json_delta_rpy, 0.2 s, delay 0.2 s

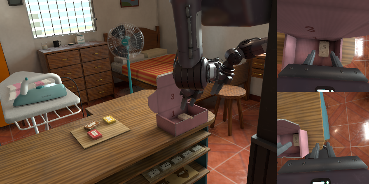R 340 -245 111, 34 17 -93, 0 -98 -18, 24. L 351 -56 89, 37 -1 -93, 0 -100 0, 52. Base. Camera -380 659 553, 80 -48 -35, -54 -84 -9

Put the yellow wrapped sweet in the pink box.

{"right": {"position": {"x": 0.2, "y": 0.3, "z": 0.2}}, "left": {"position": {"x": -0.7, "y": 48.0, "z": -0.4}, "rotation": {"roll": -0.1, "pitch": -0.3, "yaw": 0.4}}}
